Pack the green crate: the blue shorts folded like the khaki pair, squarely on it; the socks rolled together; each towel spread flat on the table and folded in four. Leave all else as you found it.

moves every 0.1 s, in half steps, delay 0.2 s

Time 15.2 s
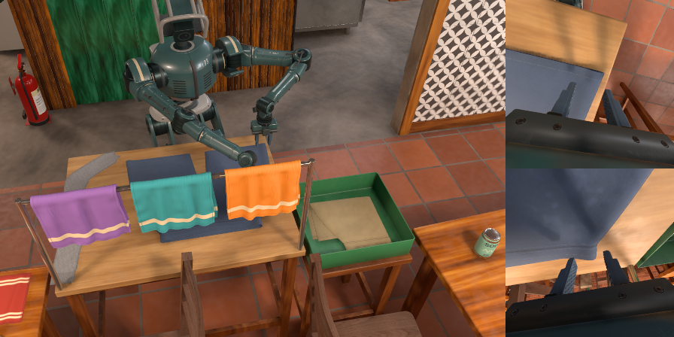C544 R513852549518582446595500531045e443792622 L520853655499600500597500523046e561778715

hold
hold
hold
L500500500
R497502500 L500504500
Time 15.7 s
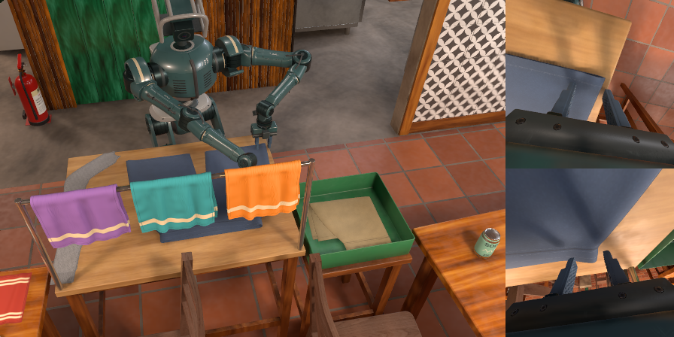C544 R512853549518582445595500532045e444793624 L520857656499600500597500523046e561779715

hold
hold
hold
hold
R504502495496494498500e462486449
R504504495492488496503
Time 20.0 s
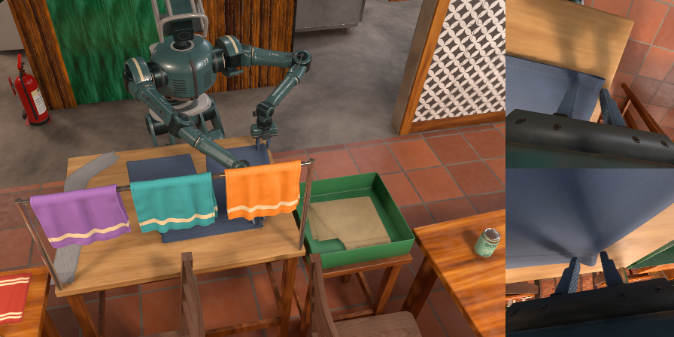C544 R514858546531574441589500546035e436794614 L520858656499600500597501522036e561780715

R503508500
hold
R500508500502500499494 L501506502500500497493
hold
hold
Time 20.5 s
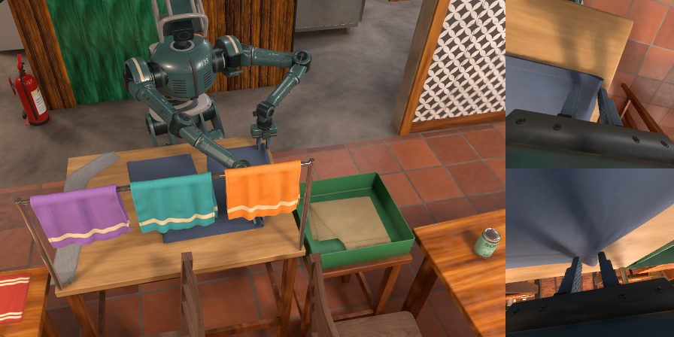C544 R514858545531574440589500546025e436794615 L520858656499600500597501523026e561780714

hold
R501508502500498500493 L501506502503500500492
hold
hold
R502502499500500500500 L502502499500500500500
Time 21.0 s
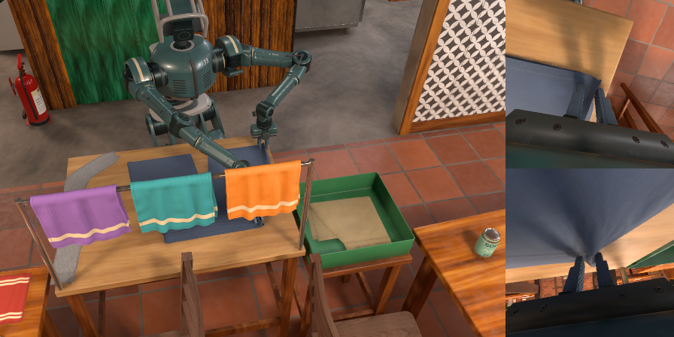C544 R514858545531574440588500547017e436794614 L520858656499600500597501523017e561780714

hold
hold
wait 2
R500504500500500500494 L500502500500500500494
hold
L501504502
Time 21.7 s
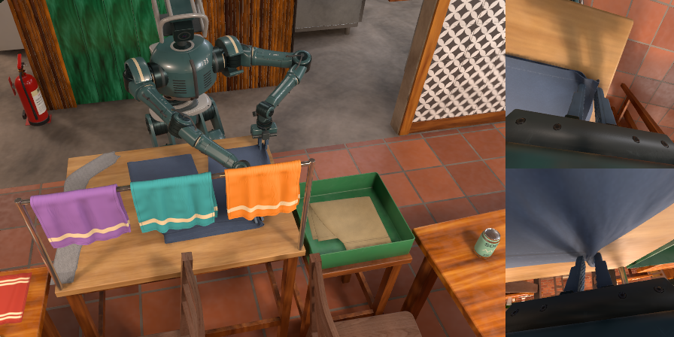C544 R514858545531574440588500547017e436794614 L520858656499600500597501523017e561780714

R500506497 L503506500
R500506497501500502496 L503506500502500499496
hold
L501504502
hold
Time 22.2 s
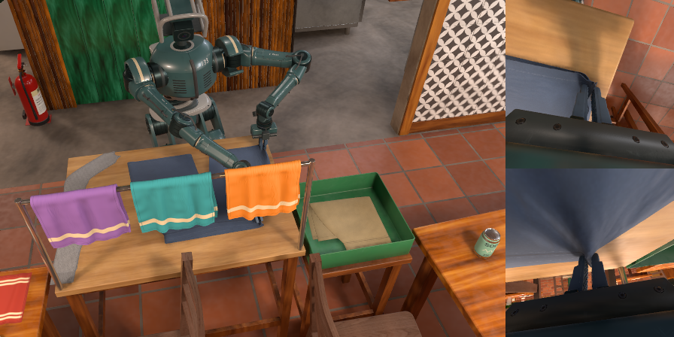C544 R515858545531574440588501547007e437795616 L520858656499600500597501523007e561780714

L501506502
hold
hold
hold
R499506498
hold
L501504502
hold
L501506502
hold
hold
hold
hold
hold
L501504502
hold
L501506502
hold
hold
hold
hold
hold
hold
hold
L501504502
hold
L501506502
hold
hold
hold
hold
hold
hold
hold
hold
L501504502
hold
L501506502
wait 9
L501504502
hold
L501506502
hold
hold
hold
hold
hold
hold
R498498497502500499500 L500492500
R495488496 L496478498
R492476499 L492460496
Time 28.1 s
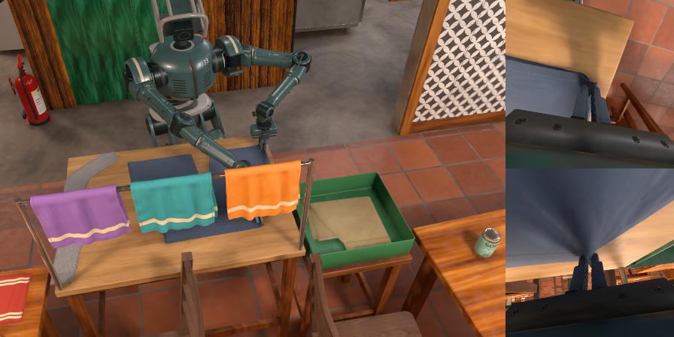C544 R515857545531574440588500547007e436794615 L520857656499600500597501523006e561780714

R490466500500500500495 L487446495500500500495
R492468499 L484438494
R491472497 L483440493
R492478499 L480440492
R492480499 L477442492
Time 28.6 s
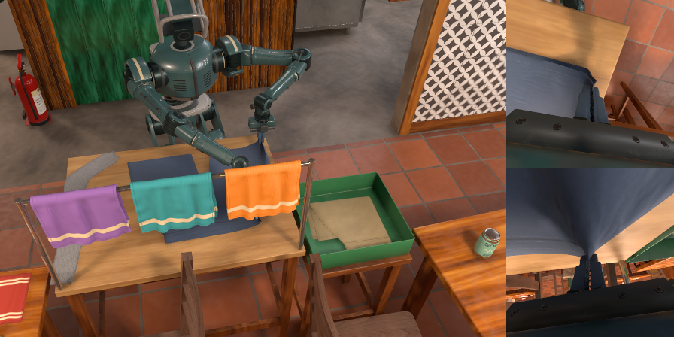C544 R513851545531574441588500547004e431787609 L517844654500600500597500523003e561775713

R492482499 L475442493
R491480497 L474444491e492466479
R491482497 L472444491e491464477
R489480498 L472446491e490470475
R490480500 L469446490
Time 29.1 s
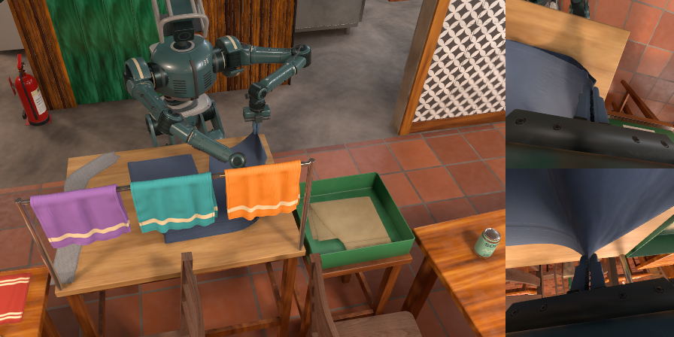C544 R510845544531574441588500547004e427782605 L510829652500600500597500523003e559768708

R488478496 L468448488
R486480498 L463450489
R483480497 L462450487
R484478499 L460452489
R483480497 L458456488
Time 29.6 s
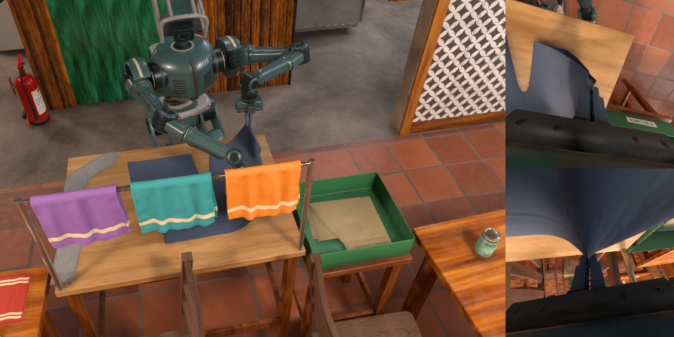C544 R507840544531574441588500547004e422777602 L501815649500600500597500523003e556761700

R483480497 L455460488
R479480495 L453462489
R479482495 L450462488
R478482493 L449466489e469466463
R481486497 L457474491
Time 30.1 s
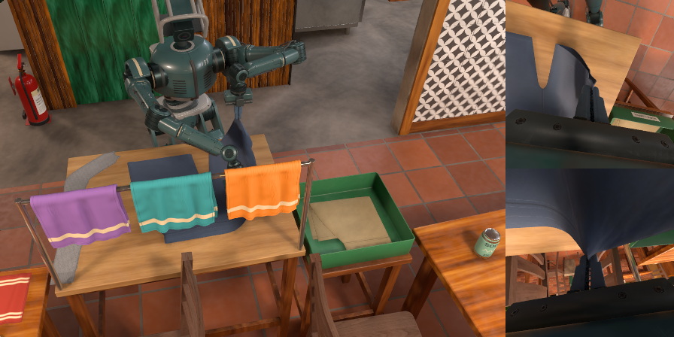C544 R502835543531574441588500547004e417773599 L490804646500600500597500522003e550754690

R485488496 L468482493
R493496500 L483490497
R497498500
L500500500
hold
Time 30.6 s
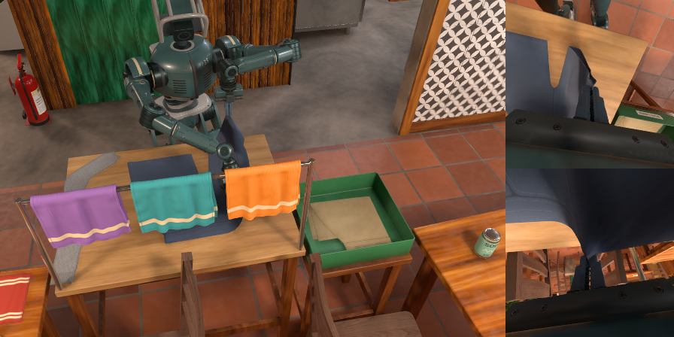C544 R499832542531574441588500547004e413770598 L483800644500600500597500523003e545749685

hold
hold
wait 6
B499497500
B498493500
B497487500
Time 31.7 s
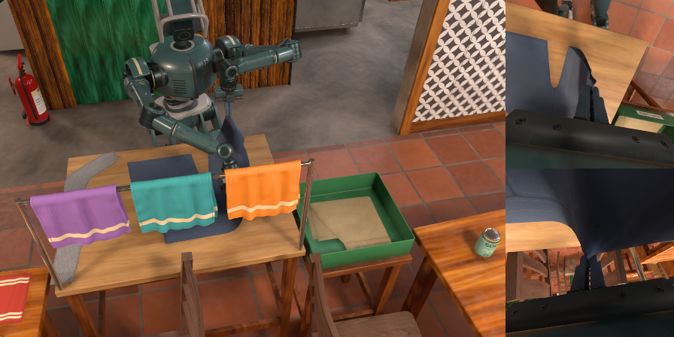C544 R499832542531574441588500547004e413770598 L483800644500600500597500522003e545750685

B495481500
B493476500
B492471500
B491468500
B491465500
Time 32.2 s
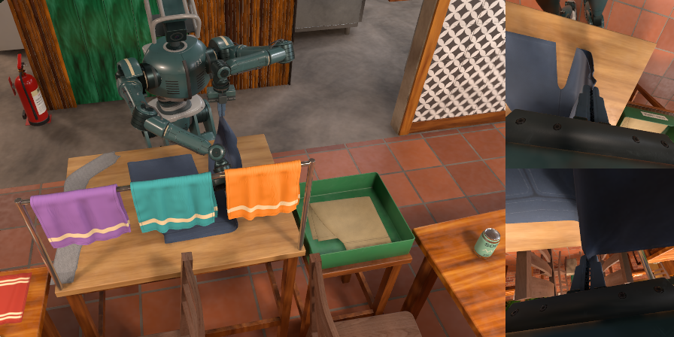C544 R488832540531574441588500547004e403770596 L472800642500600500597500522003e535750683

B490463500
B490462500
B490463500
B490464500
B491466500
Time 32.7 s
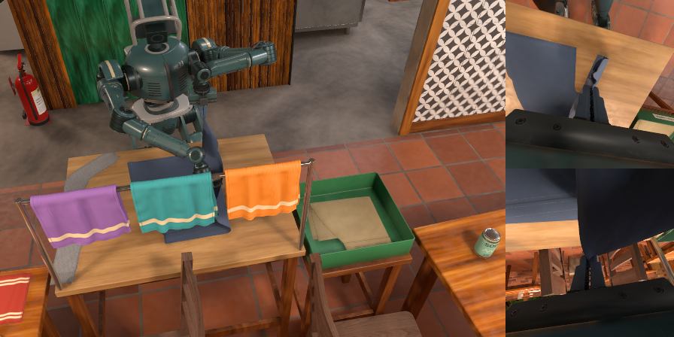C544 R469832535532574441588500547004e383770591 L453800637500600500597500522003e515750678

B492469500
B493473500
B493477500
B495482500
B496487500
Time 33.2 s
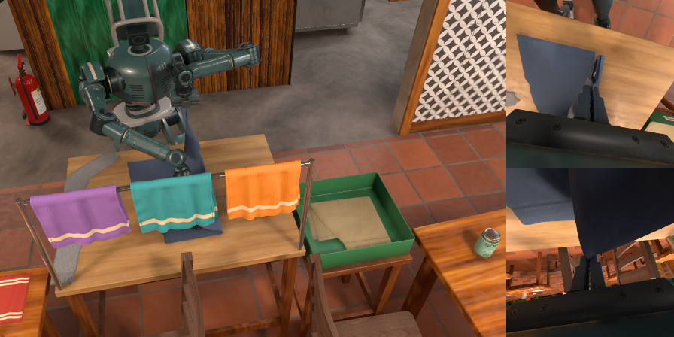C544 R453832531532574441588500547004e368770587 L437800634500600500597500522003e500750675

B498493500
hold
hold
hold
hold
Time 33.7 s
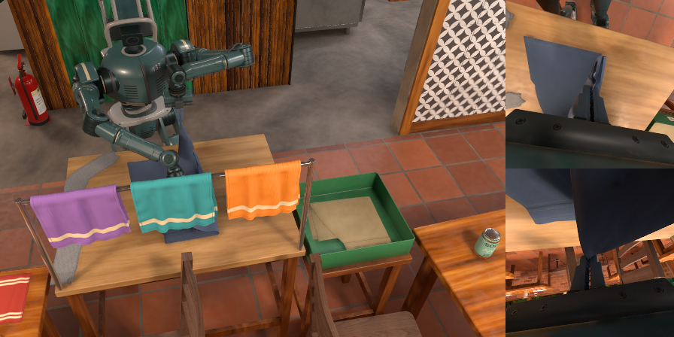C544 R450832531531574441588500547004e364770587 L434800633500600500597500522003e496750674

hold
hold
hold
hold
hold
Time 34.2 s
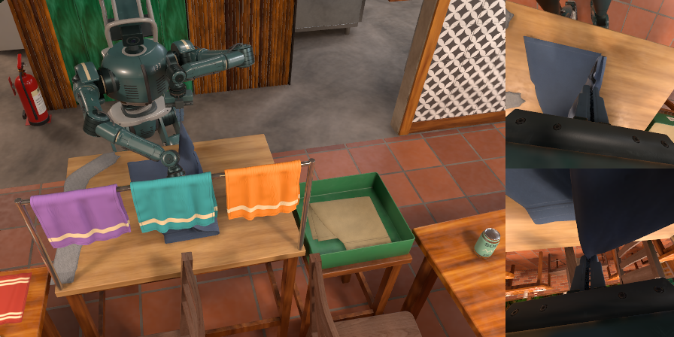C544 R450832531531574441588500547004e364770587 L434800633500600500597500522003e496750674

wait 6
R497502500 L489504498
R493502497 L478510496
R488506496 L465518492
R485506496 L457522491
R485508496 L452524490
R485508493 L452526490
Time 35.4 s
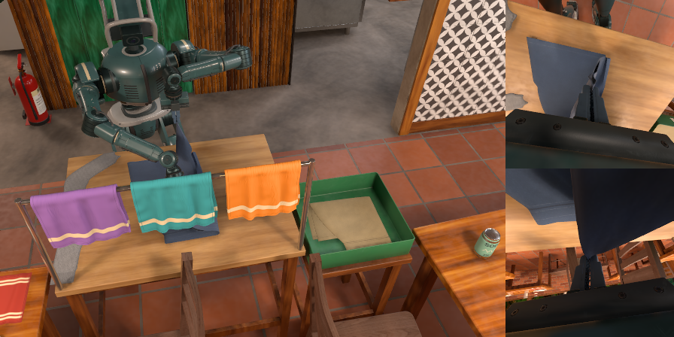C544 R448833530531574441588500547004e362770586 L427804631500600500597500523003e492750668

R487510495 L452528490
R487510495 L453528492
R485510496 L455528492e464502466
R485510496 L455530492e465502468
R485512496 L457532491e465508468
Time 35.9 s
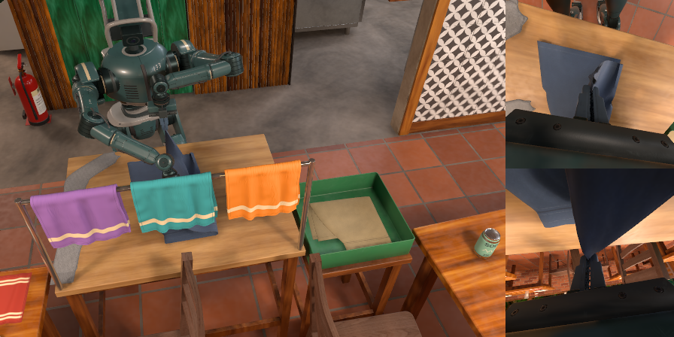C544 R444836529531574441588500547004e359771585 L415811629500600500597500523003e484751658

R487512495 L457534491e465512468
R487512495 L458534493
R487512495 L458534493
R486514498 L458536493
R488514496 L459538494
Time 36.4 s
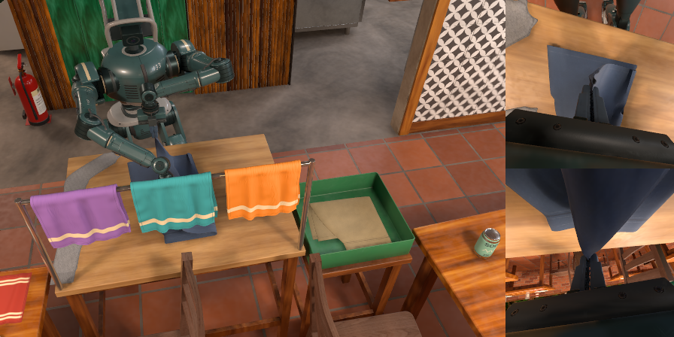C544 R440839527531574441588500547004e357772584 L404820626501600500597500523003e474754649

R488514496 L461536493
R487514495 L461536493
R488516496 L463538492
R489516495 L464540494
R489516495 L464542494
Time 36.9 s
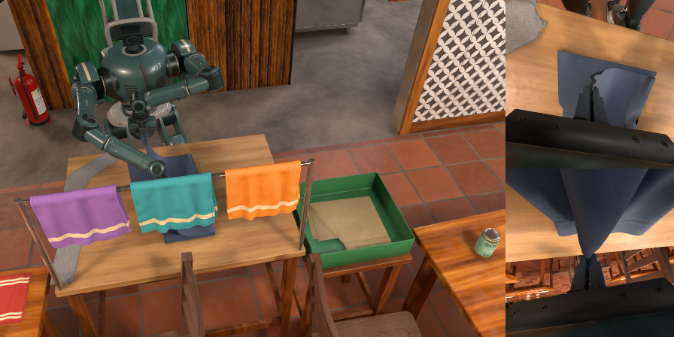C544 R437843527531574441588500547004e354774583 L394830624501600500597499523003e464759643

R488516496 L464542494
R488516496 L465542495501500502500
R488518496 L467542494
R489518495 L468542496
R489520495 L468544496
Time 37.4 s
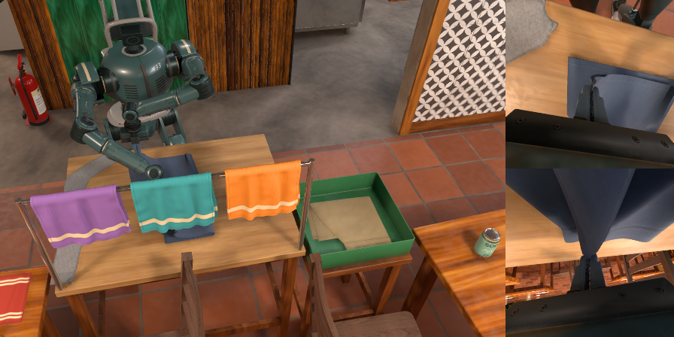C544 R434847526531574441588500547004e352776582 L385841622500600500597500523003e455766638

R489520495 L469544495
R489520495 L472544495
R491518497 L476536497
R493514497 L482528498
hold
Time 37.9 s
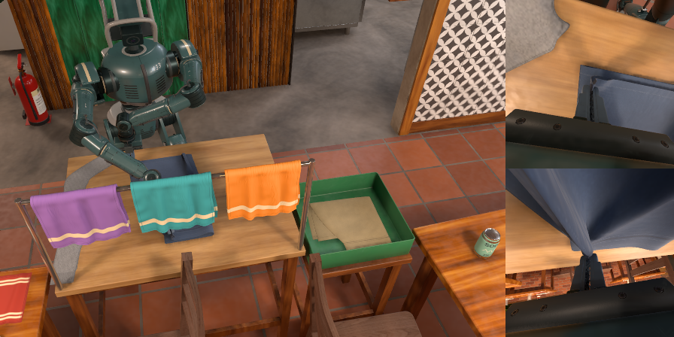C544 R431852525531574441588500547004e351778582 L377852621500600500597500523003e446773635

L497504500
hold
hold
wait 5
R499502498502494496500 L497502502
R499502498507490493500 L494502502
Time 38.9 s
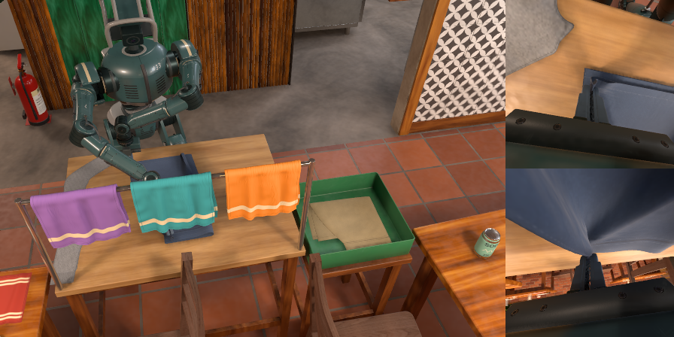C544 R431853524531574441588500547004e351779582 L376854620500600500597500523003e445774635

R496502498509488489500 L492502503
R499502498509488489500 L492502503
R499502498508488490500 L492502503
R499502498508488490500 L492502503
R499502498509488489500 L493502505
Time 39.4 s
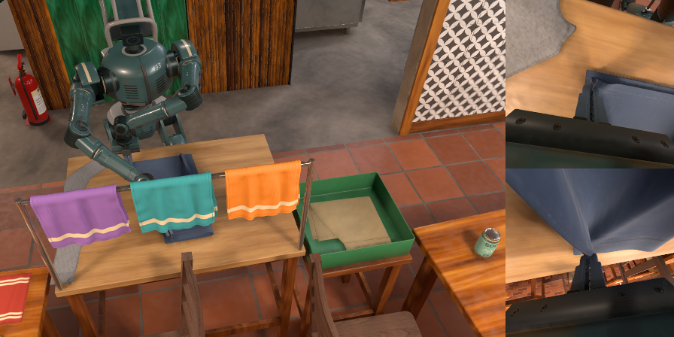C544 R431853524543575450583489555004e346780581 L375854621500600500597500523003e444774635

R499502498508488490500 L493502505
R499500498504492492500 L495502503
hold
R502500499 L497500502
hold
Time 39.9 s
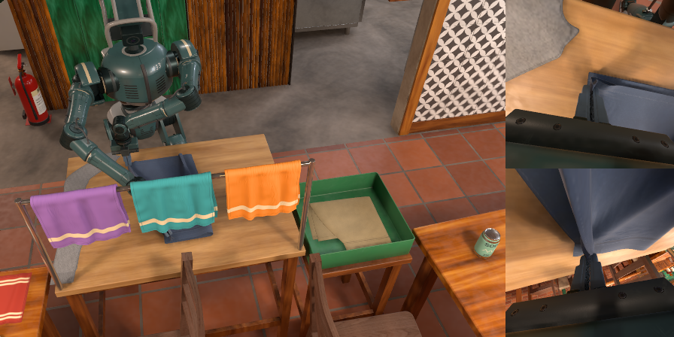C544 R430854524552574457577480560004e342781581 L374854621500600500597500523003e443775635

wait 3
R499500498500500500510 L494500502501502502510
R496500498500500500521 L491498501501502502522
R486494498 L481494501
R480490499500500500517 L477486494500500500520
R473476504 L483474493
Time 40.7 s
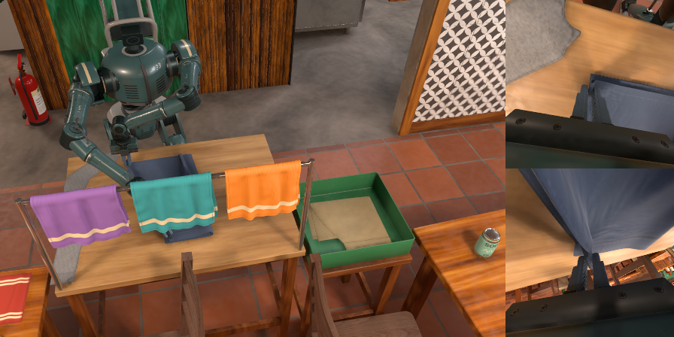C544 R430853524552574457577480560020e341781580 L372854621500600500598500522017e441775635

R472462509500500500503 L496462488500500500505
R473452517 L510454483
R472450522501500502504 L518452477500500500503
R468454527503506508500 L526456477
R463460528505510514503 L528460481500500500503
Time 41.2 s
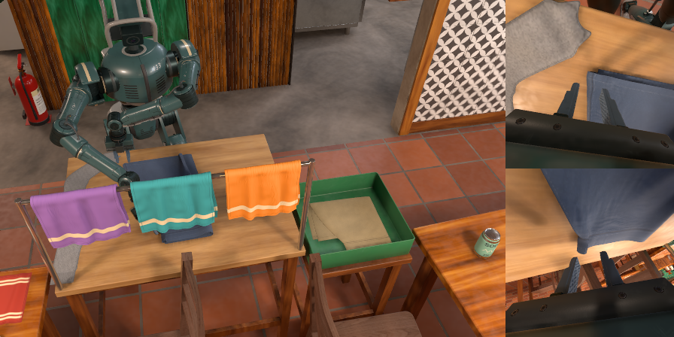C544 R423845526552574457577480560039e331774580 L371845618500600500598500522038e442771635

R462464529508514519500e485454506 L532462483e527474508
R457466530511514519503e490454507 L533464484500500500504
R457468533511514519500 L537466484
R454472535509514520503 L541468486500500500503
R452474536509514520500 L547470487
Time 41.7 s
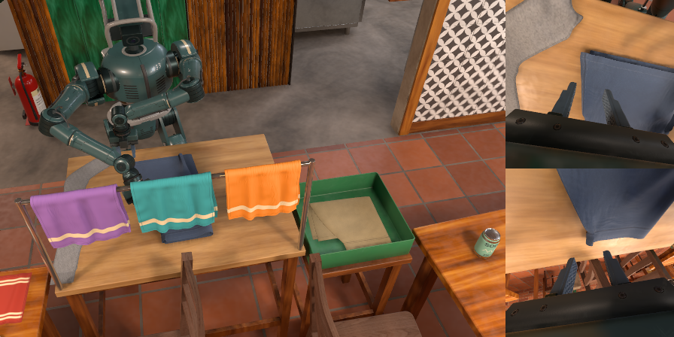C544 R413834533537583458585488551045e325763582 L379835614499600500598501522046e450765637

R450476537508514519500 L548474488
R458482531509512516500 L542480490
R470488523506510513500 L530486494
R484494511 L517494496
L506498498
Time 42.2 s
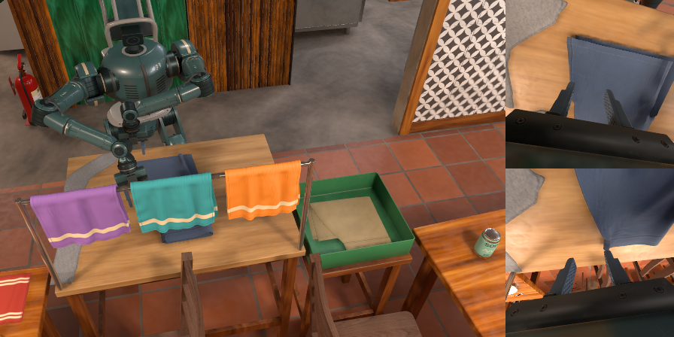C544 R401828542519590460592499540048e322757584 L390828611499600500598501522049e459762640

hold
hold
hold
hold
R498502511503500500503 L520500498500500500503
R494502523508502501504 L544502494498500501504
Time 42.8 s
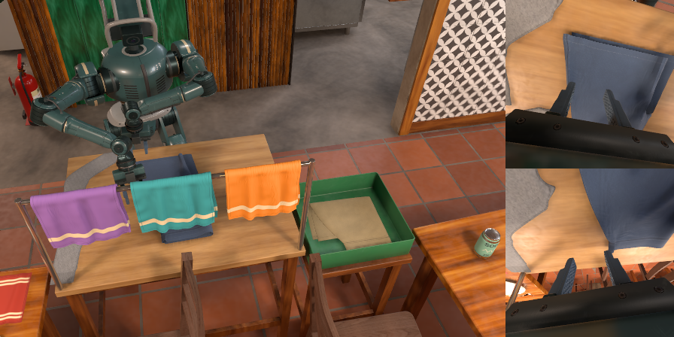C544 R399828543516591461592500539048e321756584 L391828611499600501598501522049e459762640

R494504536513504501500 L571504487
R492510545516506501500 L586506484500500503500
R488514550517506503500 L594508481
R488518550517506503504 L594510481500498503504
R488520550517506503500e496500501 L592512478498498501500
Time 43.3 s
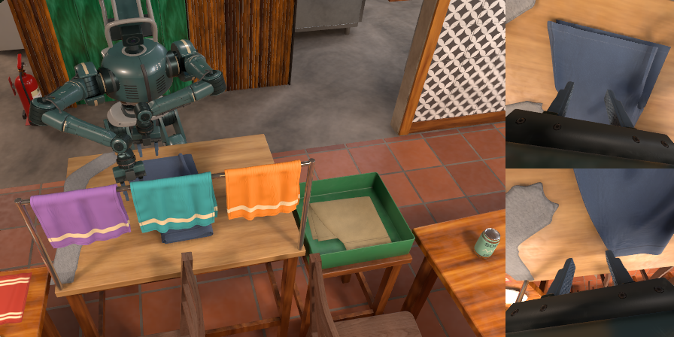C544 R398829551514594469593498536052e319756584 L407829608498600500598502522053e474763646

R490522548518506502500e498498501 L589514477498500501500
R490522548518506502500e497504500 L587516474498500501500
R490526548518506502504 L584520473500500503504
R491532550518506502500 L581528473500500503500
R491538550518506502500 L580536471
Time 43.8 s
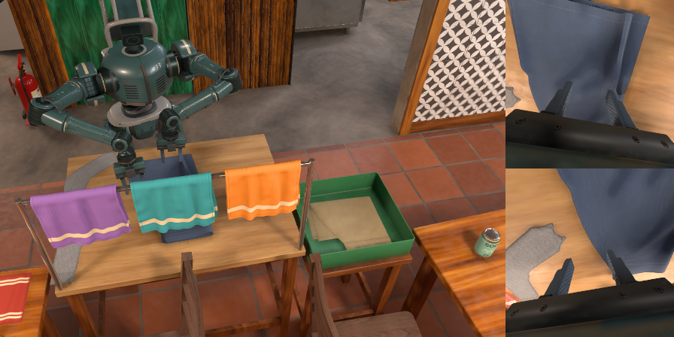C544 R395834564511598483595495530060e318758584 L430832603495600499597505523060e487767655

R491542550518506502500 L576546469498500501500
R492544547518506502504 L571550470497500502503
R493540539514504500500 L559546473
R495530528510504500500 L542536480498500501500
R496516515506502501500 L522520490
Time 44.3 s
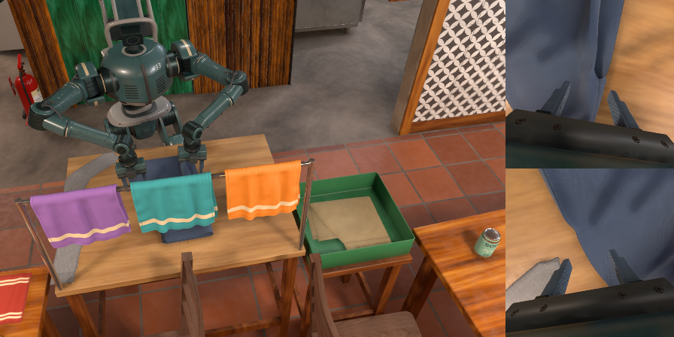C544 R392845576508600498597492524064e318763583 L450843595492600498597508522064e492775659

R499506506
hold
hold
hold
hold
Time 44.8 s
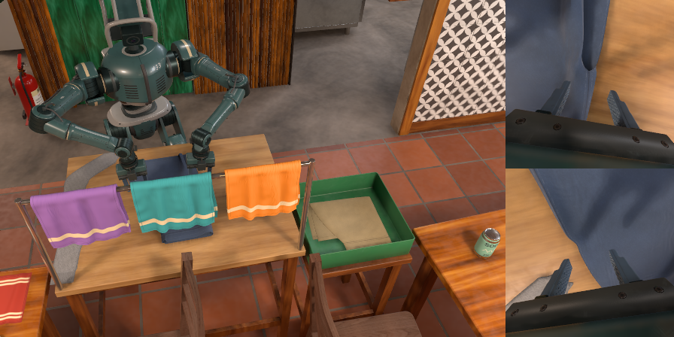C544 R392848579508600502597492523064e318764583 L454846594492600498597508522064e492777660

R502512499 L495512496
R503524498 L492524496501500502500
R505532497 L489532495
R506532498e512508496 L489530495e489510491
R504530499 L489530495
R503526498500502497500 L492528496
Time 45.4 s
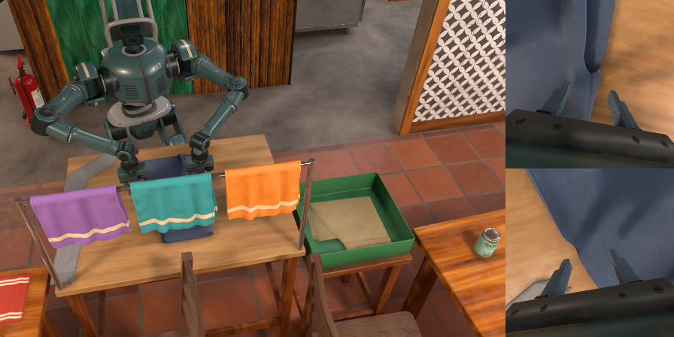C544 R393853579508600502597492523064e320766582 L452852593491600498597509522064e490780658

R502518499 L496520498
R502508499500500500500
hold
hold
hold
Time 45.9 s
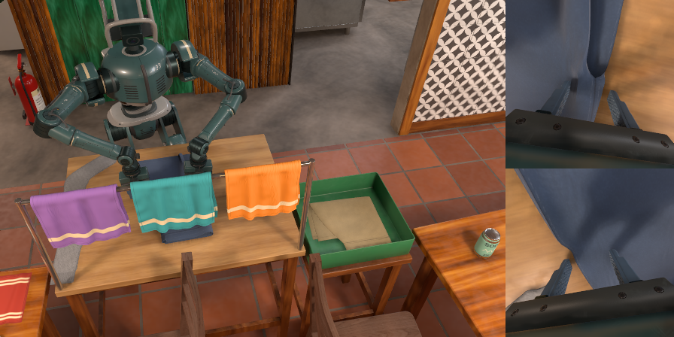C544 R393857579509600502597491522064e322768582 L451856592491600498597509522064e489781657

R500502500 L499502498
R500504500 L499506498
R500506500 L498508501
R500508500 L498508501
R500508500 L500506500
R500506500 L500506500
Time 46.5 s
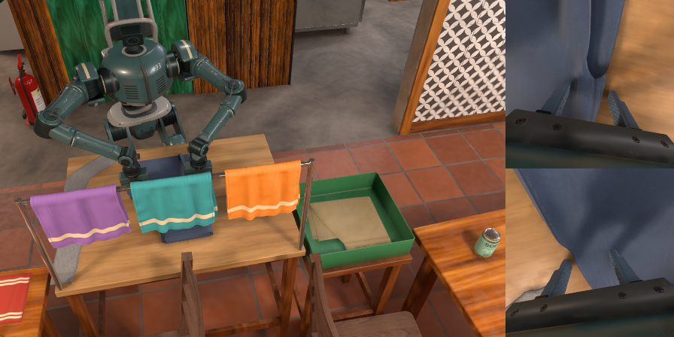C544 R393858579509600502597491522064e322769582 L451857592491600498597509522063e489782656

R500508500 L500508500
hold
R500506500
hold
hold
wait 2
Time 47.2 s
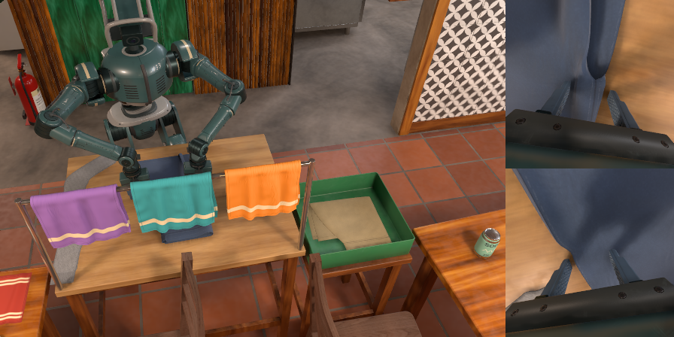C544 R393859579508600502597492522064e322769581 L451857592492600498597508522063e489782656

R500506500500500500500 L500508500500500500500
R500508500500500503500 L500508500500500497500
R500508500499500506500
L502506499502500499500
R501504502500500500496 L500506500500500500497
R503504500 L497506500
R506506501502500499493 L494506499500500503494
